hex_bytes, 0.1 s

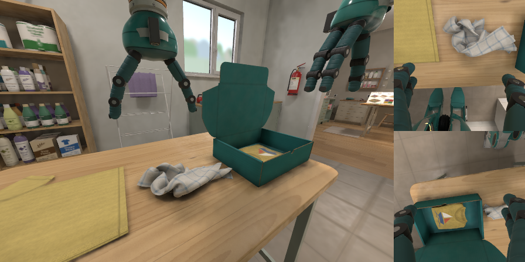R 282 -12 277, 0 100 0, -91 0 -41, 126, tips 0 -75 146, 12 74 147, -12 74 147. L -79 32 265, 0 100 0, 91 0 41, 126, tips 0 75 145, 12 -74 147, -12 -74 147. Base. Head -24 17. Camera 264, 0 30 96, 100 0 0

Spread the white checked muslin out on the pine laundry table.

80080080080080080000080080080080080080080080080080080080080080080000080080080080080080080080080084772981C800800
